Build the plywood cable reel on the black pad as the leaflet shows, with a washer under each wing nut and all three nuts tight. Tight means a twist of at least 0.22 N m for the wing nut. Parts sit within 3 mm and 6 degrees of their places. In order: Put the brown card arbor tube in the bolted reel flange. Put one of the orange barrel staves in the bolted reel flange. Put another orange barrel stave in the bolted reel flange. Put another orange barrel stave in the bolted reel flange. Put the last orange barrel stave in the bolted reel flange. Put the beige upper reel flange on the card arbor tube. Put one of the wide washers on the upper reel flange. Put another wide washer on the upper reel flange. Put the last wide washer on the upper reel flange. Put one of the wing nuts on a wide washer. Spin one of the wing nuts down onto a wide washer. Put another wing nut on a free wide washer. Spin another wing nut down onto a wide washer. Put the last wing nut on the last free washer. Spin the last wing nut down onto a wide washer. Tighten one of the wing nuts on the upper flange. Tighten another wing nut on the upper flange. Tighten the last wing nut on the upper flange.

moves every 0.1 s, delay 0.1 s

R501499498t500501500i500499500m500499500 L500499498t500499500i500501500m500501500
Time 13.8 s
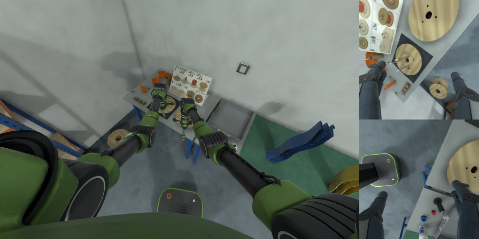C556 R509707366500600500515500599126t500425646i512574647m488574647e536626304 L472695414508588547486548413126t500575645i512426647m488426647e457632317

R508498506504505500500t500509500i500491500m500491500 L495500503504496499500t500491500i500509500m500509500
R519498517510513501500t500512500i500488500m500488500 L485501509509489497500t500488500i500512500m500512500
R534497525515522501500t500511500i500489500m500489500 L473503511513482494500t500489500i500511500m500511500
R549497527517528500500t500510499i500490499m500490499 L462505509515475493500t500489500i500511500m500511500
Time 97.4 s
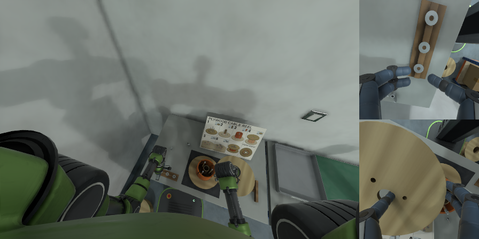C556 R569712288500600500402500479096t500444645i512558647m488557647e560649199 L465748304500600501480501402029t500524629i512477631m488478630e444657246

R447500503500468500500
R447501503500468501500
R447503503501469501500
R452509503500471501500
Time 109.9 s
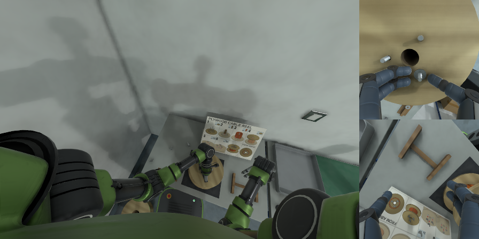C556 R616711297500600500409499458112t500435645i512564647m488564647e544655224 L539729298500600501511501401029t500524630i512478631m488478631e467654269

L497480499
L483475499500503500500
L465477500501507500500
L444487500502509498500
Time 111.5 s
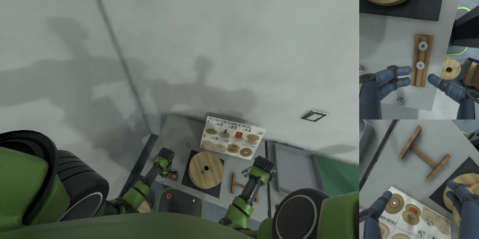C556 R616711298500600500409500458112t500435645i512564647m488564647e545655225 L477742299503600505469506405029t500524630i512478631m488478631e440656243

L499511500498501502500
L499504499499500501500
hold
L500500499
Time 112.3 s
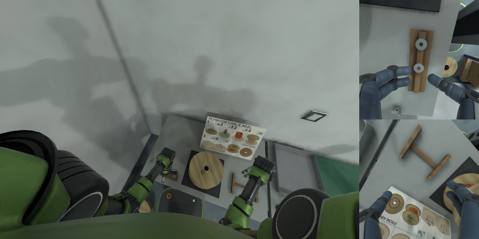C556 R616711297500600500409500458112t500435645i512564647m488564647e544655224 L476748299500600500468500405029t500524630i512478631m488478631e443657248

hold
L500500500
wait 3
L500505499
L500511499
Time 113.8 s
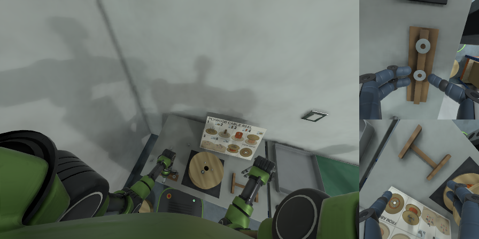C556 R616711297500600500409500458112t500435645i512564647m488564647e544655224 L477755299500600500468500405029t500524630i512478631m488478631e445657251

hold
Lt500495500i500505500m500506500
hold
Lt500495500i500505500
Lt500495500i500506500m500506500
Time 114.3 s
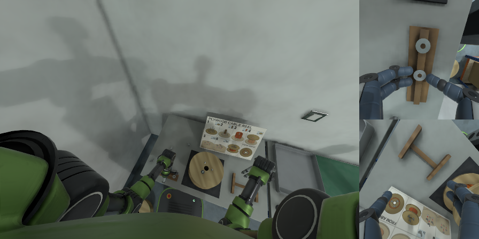C556 R616711297500600500409500458112t500435645i512564647m488564647e544655224 L477755299500600500468500405021t500520630i512481631m488482631e445657251

Lt500495500i500505500m500506500
Lt500495500i500505500m500506500
Lt500495500i500506500m500506500
Lt500495500i500506499m500501499
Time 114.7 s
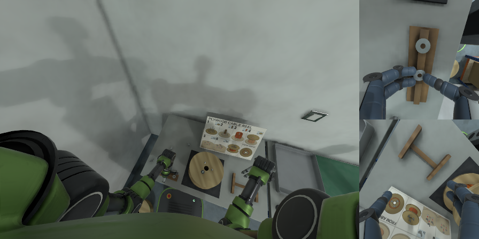C556 R616711297500600500409500458112t500435645i512564647m488564647e544655224 L477755299500600500468500405010t500515630i512487631m488488631e445657251

Lt500499500i500501500m500501499
Lt500497498i500502498m500503498
Lt500496497m500504498
Li500503498
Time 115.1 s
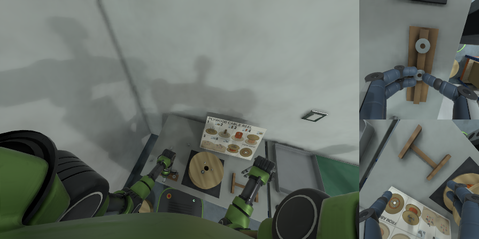C556 R616711297500600500409500458112t500435645i512564647m488564647e544655224 L477755299500600500468500405009t500514630i512488631m488488631e445657251

L500495499t500497498i500502499m500503499
L500486499
L500472499502500499500
L500457499506499497500
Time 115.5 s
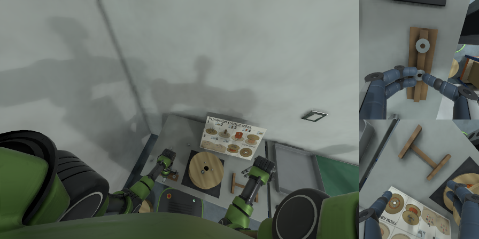C556 R616711297500600500409500458112t500435645i512564647m488564647e544655224 L477753299500600500468500405009t500514630i512488631m488489631e444657250

L506445500510497494500
L517438501513494492500t500496498
L535443505512491491500
L553457510507489492500
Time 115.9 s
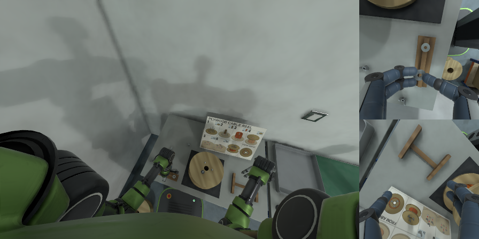C556 R616711297500600500409500458112t500435645i512564647m488564647e544655224 L480736300506599511472512405009t500514630i512488631m488489631e439656241

L568471514501488494500
L576480516496488497500t500496497
L579485517494488499500
L580486517492490501500
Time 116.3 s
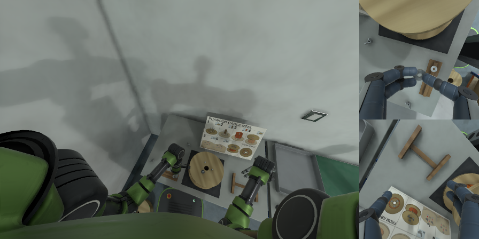C556 R616711298500600500409500458112t500435645i512564647m488564647e545655224 L501727305510599514485516402009t500514630i512488631m488489631e441657248

L580487516491492503500
L580487516491494505500
L576488515491495506500
L568490513493495505500
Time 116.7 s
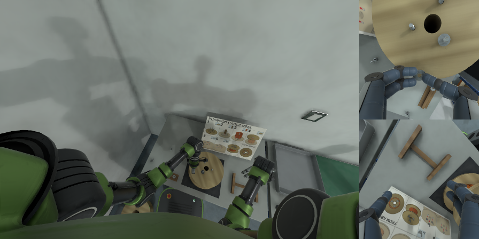C556 R616711297500600500409500458112t500435645i512564647m488564647e544655224 L526723310504600506494506400009t500514629i512488631m488488631e458656265

L554495510495496504500
L537501506497497502500
L522504503499498500500
hold
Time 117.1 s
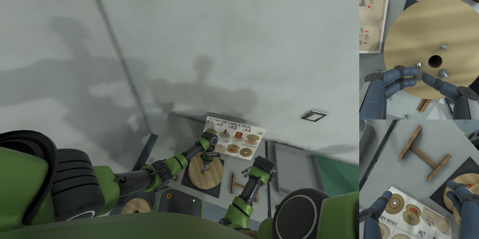C556 R616712297500600500409499458112t500435645i512564647m488564647e544655224 L543722313499600500498500400009t500514629i512488631m488488631e475649278

hold
hold
hold
hold
L499501500
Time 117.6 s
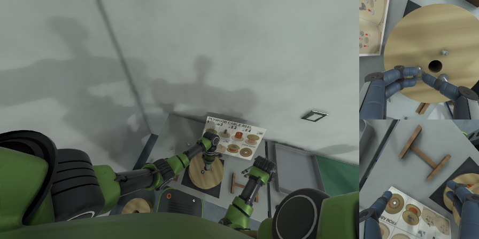C556 R616711297500600500409500458112t500435645i512564647m488564647e544655224 L545723313500600500499500400009t500514629i512488631m488488631e478648279

L499503500
L499505500
L499506500
L499507500
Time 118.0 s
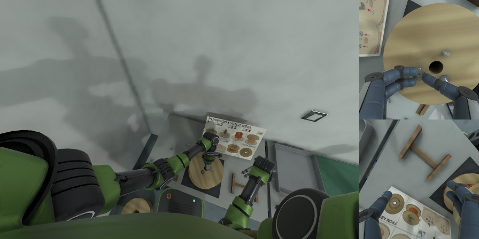C556 R616711297500600500409499458112t500435645i512564647m488564647e544655224 L545724313500600500499500400009t500514629i512488631m488488631e478648279

L499507499
L498507499
L498507499
L499499499
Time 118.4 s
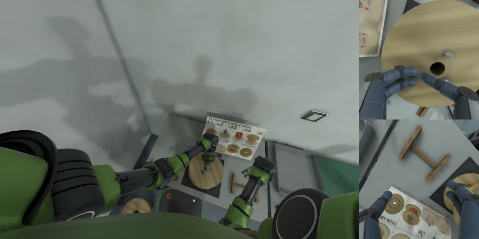C556 R616711297500600500409500458112t500435645i512564647m488564647e544655224 L545726314500600500499500400009t500514629i512488631m488489631e479648280

hold
hold
hold
hold
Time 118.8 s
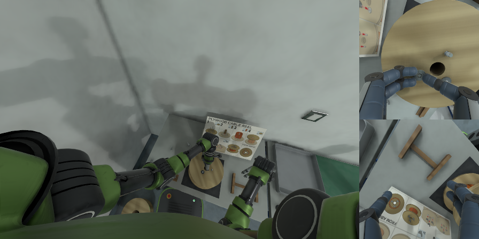C556 R616711297500600500409499458112t500435645i512564647m488564647e544655224 L545726313500600500499500400009t500514629i512488631m488489631e479648280

hold
hold
L499497500
L499495500
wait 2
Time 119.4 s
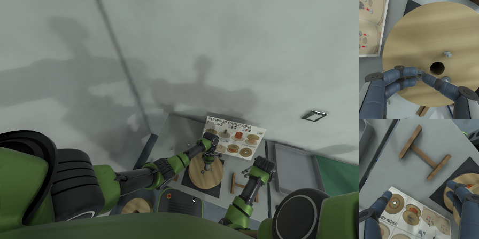C556 R616711297500600500409499458112t500435645i512564647m488564647e544655224 L545725314500600500499500400009t500514629i512488631m488489631e479648280

L498499499
hold
hold
L499499499
hold
L498498498
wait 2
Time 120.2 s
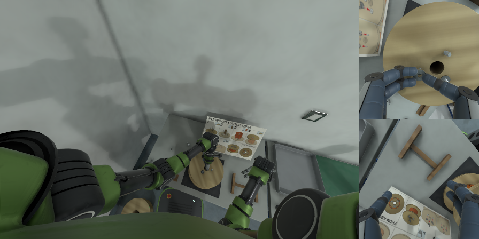C556 R616711297500600500409499458112t500435645i512564647m488564647e544655224 L545724313500600500499500400009t500514629i512488631m488489631e478648280

hold
hold
L499501500
L499503500
L499505500
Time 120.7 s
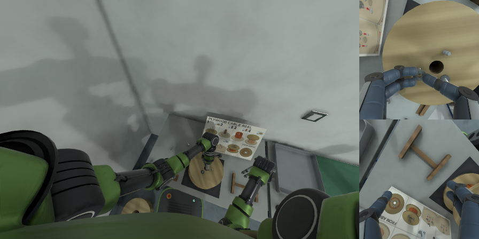C556 R616711297500600500409499458112t500435645i512564647m488564647e544655224 L545724313500600500499500400009t500514629i512488631m488489631e478648279

L499506499
L499507499
L499508499
L499507499
